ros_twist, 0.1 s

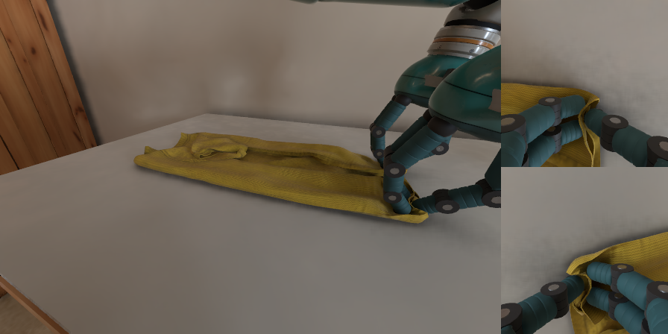R 421 -53 818, 17 20 -96, 1 98 21, 1, tips 0 -9 143, 12 10 145, -12 8 145. L 545 -49 817, -5 21 -98, 0 -98 -21, 0, tips 0 9 143, 12 -8 145, -12 -7 145. Base. Head 24 26. Camera 180 37 948, 82 37 -44, 41 -91 0

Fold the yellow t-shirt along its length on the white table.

right_twist: {linear: {x: 0.000, y: 0.000, z: 0.000}, angular: {x: 0.00, y: 0.00, z: 0.00}}
right_gripper: {position: 0.000}
right_thumb: {thumb_x: 0.000, thumb_y: 0.015, thumb_z: 0.000}
right_index: {index_x: 0.000, index_y: 0.000, index_z: 0.000}
right_middle: {middle_x: 0.000, middle_y: 0.000, middle_z: 0.000}
left_twist: {linear: {x: 0.000, y: 0.000, z: 0.000}, angular: {x: 0.00, y: 0.00, z: 0.00}}
left_gripper: {position: 0.000}
left_thumb: {thumb_x: 0.000, thumb_y: 0.000, thumb_z: 0.000}
left_index: {index_x: 0.000, index_y: 0.000, index_z: 0.000}
left_middle: {middle_x: 0.000, middle_y: 0.000, middle_z: 0.000}
cmd_vel: {linear: {x: 0.000, y: 0.000}, angular: {z: 0.00}}
head: {pan: 0.00, tilt: 0.00}
